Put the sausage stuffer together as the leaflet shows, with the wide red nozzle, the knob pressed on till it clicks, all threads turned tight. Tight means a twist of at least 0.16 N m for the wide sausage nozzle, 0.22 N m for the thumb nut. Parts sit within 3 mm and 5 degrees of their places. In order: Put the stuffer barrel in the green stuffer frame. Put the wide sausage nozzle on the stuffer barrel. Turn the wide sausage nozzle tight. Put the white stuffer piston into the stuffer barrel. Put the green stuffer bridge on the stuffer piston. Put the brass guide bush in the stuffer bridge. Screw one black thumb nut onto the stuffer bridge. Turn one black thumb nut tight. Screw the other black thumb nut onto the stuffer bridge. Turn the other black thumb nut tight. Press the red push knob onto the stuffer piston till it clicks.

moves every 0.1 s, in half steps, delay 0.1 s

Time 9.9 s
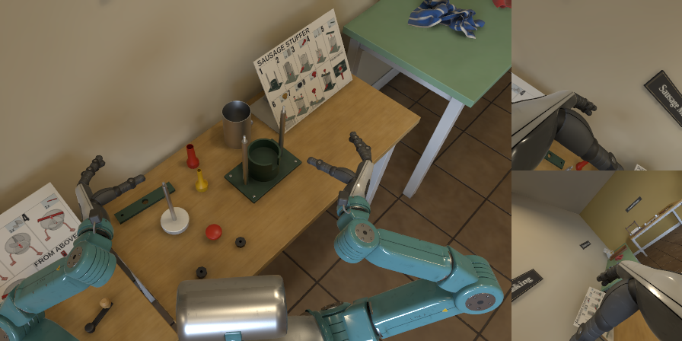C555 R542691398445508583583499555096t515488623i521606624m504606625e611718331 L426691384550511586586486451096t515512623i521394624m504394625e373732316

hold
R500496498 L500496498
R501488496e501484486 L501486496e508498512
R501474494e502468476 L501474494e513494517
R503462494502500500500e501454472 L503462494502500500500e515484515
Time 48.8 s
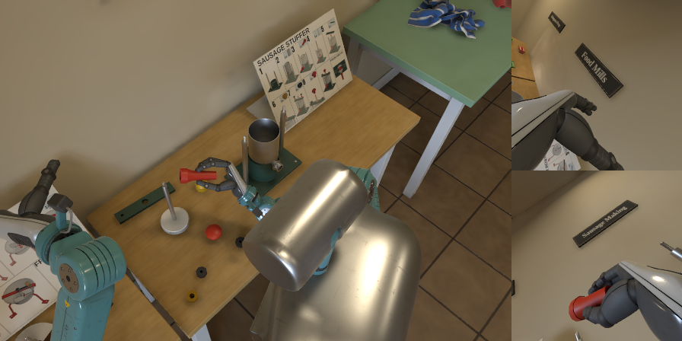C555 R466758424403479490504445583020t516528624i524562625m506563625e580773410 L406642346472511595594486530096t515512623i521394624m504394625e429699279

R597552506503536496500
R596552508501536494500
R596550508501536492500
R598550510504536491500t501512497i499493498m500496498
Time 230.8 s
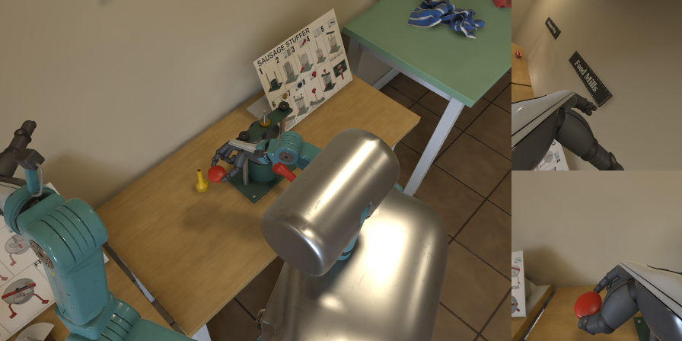C555 R475752433433562459450503587031t514513625i515573625m507545563e584750409 L406619346472511595594486530096t515512623i521394624m504394625e438683298

R540426571
R548430572502500502500
R552434573
R556436571500502502500
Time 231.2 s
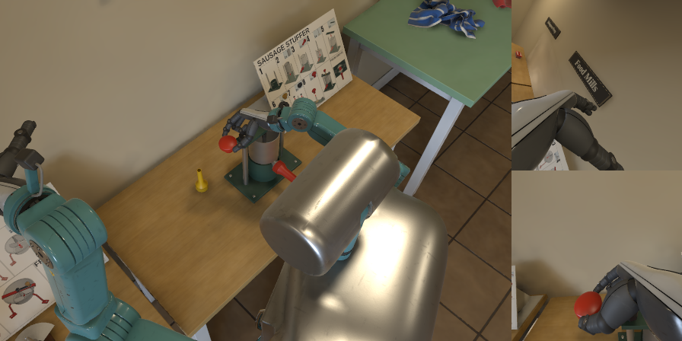C555 R485737448433562460450502587031t514513625i515573625m507545563e589741420 L406619346472511595594486530096t515512623i521394624m504394625e438683298

R560440572500502502500
R564446573499502504500
R566452571
R561460564
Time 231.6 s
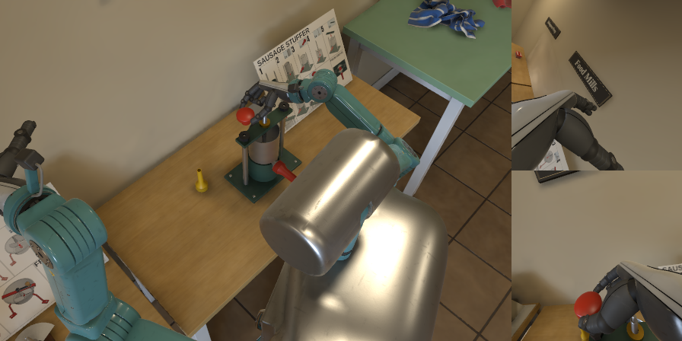C555 R498726463431560460451501587031t514513625i515573625m507545563e594735424 L406619346472511595594486530096t515512623i521394624m504394625e438683298

R553474553500500502500
R539496540
R527522528
R515536515
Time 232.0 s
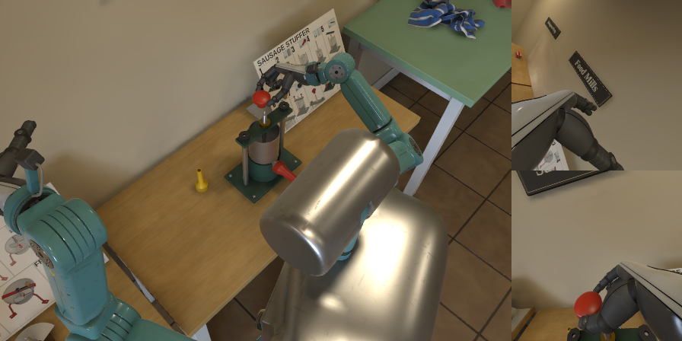C555 R507724472430560460451501587031t514513625i515573625m507545563e596734425 L406619346472511595594486530096t515512623i521394624m504394625e438683298

R507540507500502500500
R500532502
hold
R500504500
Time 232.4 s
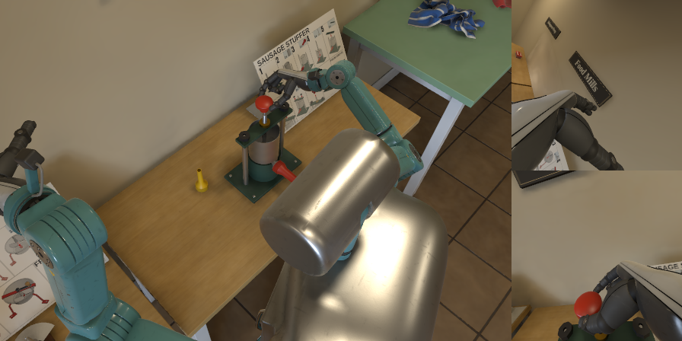C555 R507731473430560460451501587031t514513625i515573625m507545563e596736422 L406619346472511595594486530096t515512623i521394624m504394625e438683298

hold
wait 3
R504500503
R505500505502500500500
R505502507
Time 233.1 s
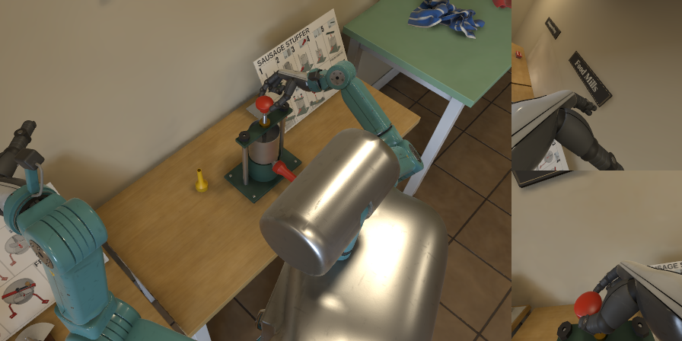C555 R508731473430560461452501588031t514513625i515573625m507545563e596736422 L406619346472511595594486530096t515512623i521394624m504394625e438683298

R503504505502500500500
R502508502
R500510500
R500512500
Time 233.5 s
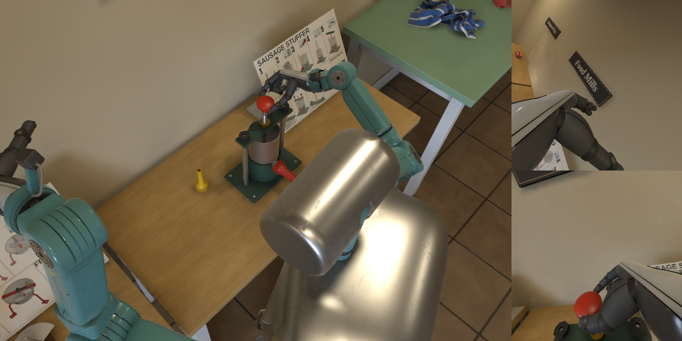C555 R508732474430560461452500588031t514513625i515573625m507545563e596737421 L406619346472511595594486530096t515512623i521394624m504394625e438683298

R500512500
R500512500
R500512500
R500512500t502512499
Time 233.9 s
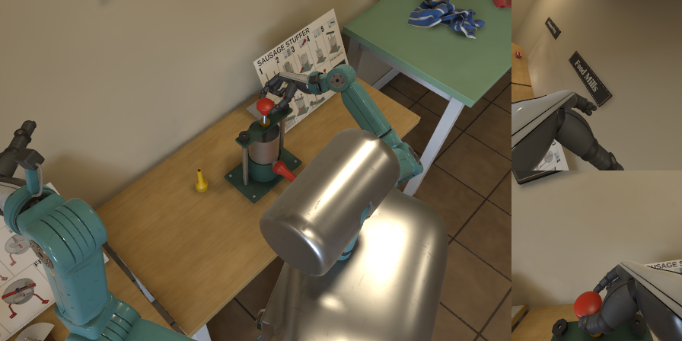C555 R508735474430560461452500587031t515513625i515573625m507545563e595738420 L406619346472511595594486530096t515512623i521394624m504394625e438683298

R500510500
hold
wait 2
R500500500t501522496i502480495m500500501
R500504500t502535491i504468489m500500502
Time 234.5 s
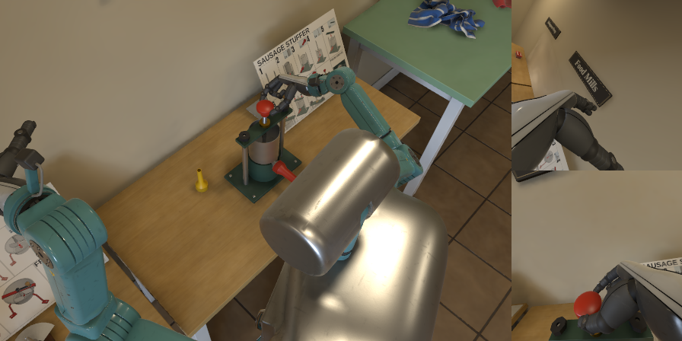C555 R508736474430560461452500588031t516513625i515573625m507545563e595738419 L406619346472511595594486530096t515512623i521394624m504394625e438683298

R500506500t503540488i506463485m500500501
R502510500t503541487i507461484
R500512500m500500499
R500514500t502540487
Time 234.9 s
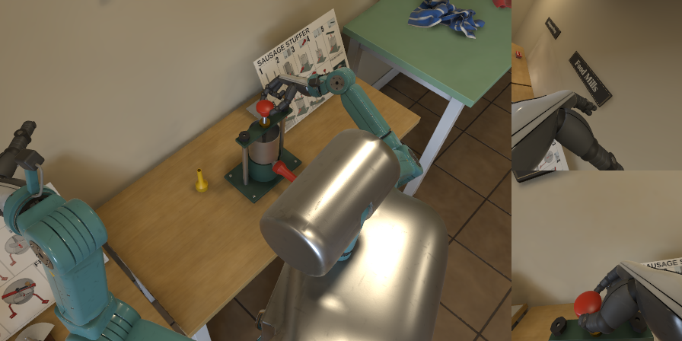C555 R508736474429560462452499588029t517515624i515572625m507545564e595738419 L406619345472511595594486530096t515512623i521394624m504394625e438683298

R500514500t500538488i505462485
R498516500t499537489i504464486
R498520500t499535490i504465487
R498520500t498534491
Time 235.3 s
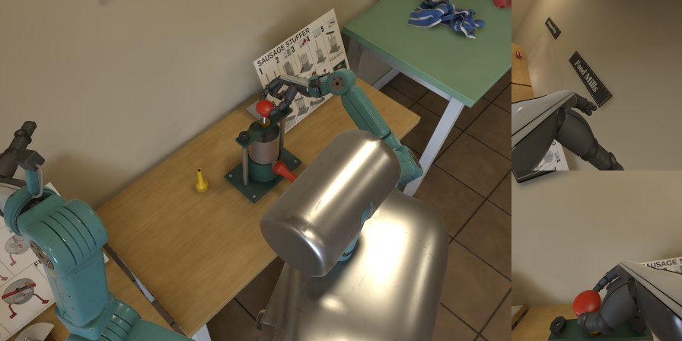C555 R509737474429559462452499588029t518515624i519572626m507545563e595739419 L406619345472511595594486530096t515512623i521394624m504394625e438683298

R498522500
R500526500i506466488
R500528500499500496500t500533492i506468489
R498530500t499532492
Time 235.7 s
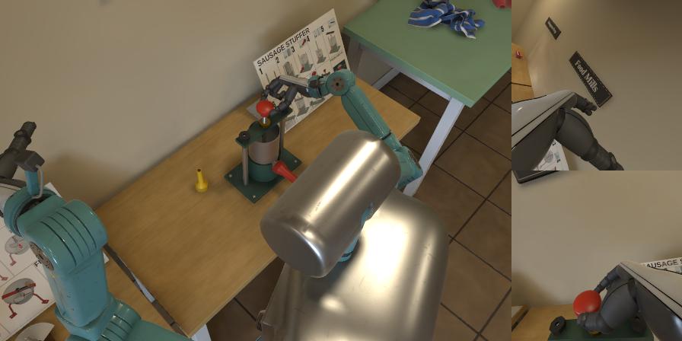C555 R509737474429559462452498587029t520514624i516572625m507545563e595739418 L406619345472511595594486530096t515512623i521394624m504394625e438683298

R496530497t497533491i501467488
R494528497t496539489i498463485
R496530497t496540488i501461484
Ri505462484
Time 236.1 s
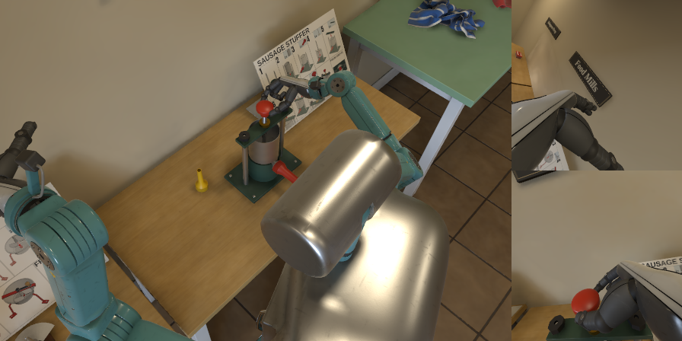C555 R509738474429559462452498588029t523514624i517572625m507545563e595739418 L406619345472511595594486530096t515512623i521394624m504394625e438683298

Rt496540488
Ri503461484
R497502504500500500500
hold
hold
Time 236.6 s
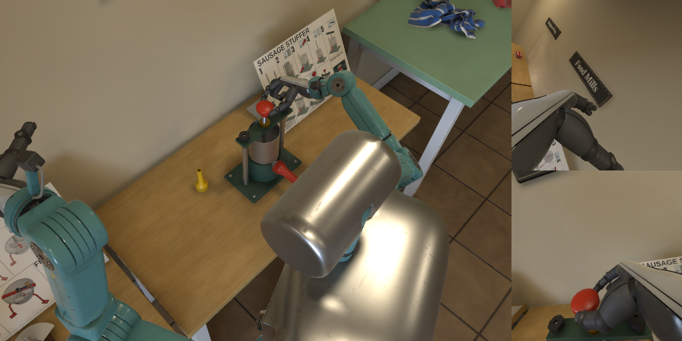C555 R509738474429559462451497587029t522514624i517571625m507545563e595739418 L406619345472511595594486530096t515512623i521394624m504394625e438683298

hold
hold
hold
Rt498526495i502476493
R502506500t499504500i500496500
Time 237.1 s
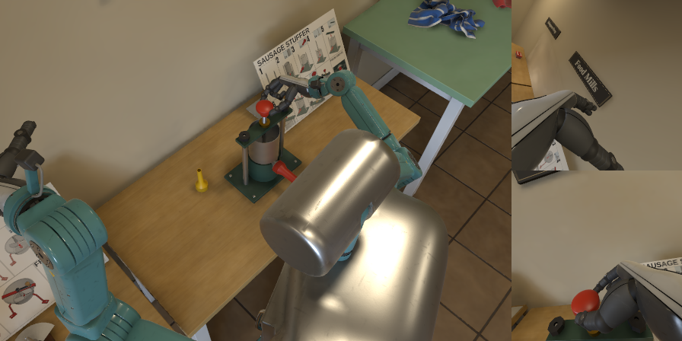C555 R509738474428559462451497587029t522514624i516571625m507545563e595739418 L406619345472511595594486530096t515512623i521394624m504394625e438683298

R502504502t500499500i500501500
R502502502t500499500i501501500
R504492503t500499500i501502500
R509480506t499499500i500502500
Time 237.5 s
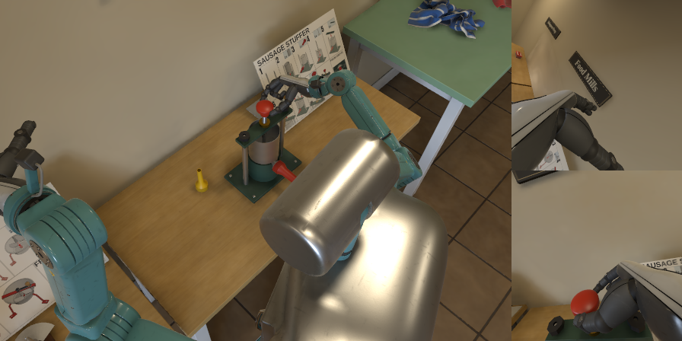C555 R509737475429559462452498587034t522510625i517573626m507545563e595739418 L406619346472511595594486530096t515512623i521394624m504394625e438683298

R519466510t498496500i500508500m500499503
R526454515t495493500i499513500m500499507
R531448518t495489500i499516500m500498507
R533446518t496487500i499517500m500500506
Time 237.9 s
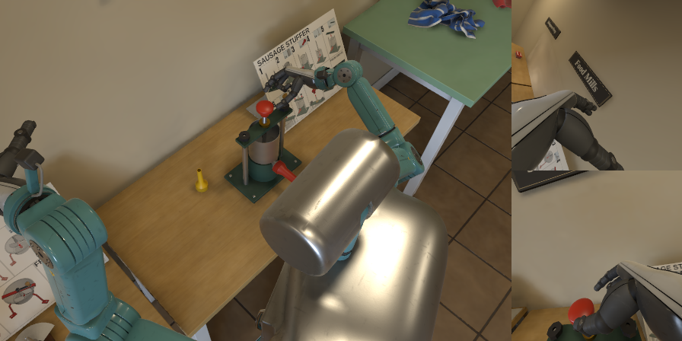C555 R514728478429559462452498588046t518504625i516586626m507543569e597735422 L406619346472511595594486530096t515512623i521394624m504394625e438683298

R535450519t497490499i499513499m500500504
R539456520m500501503
R548472525t499499500
R561488534
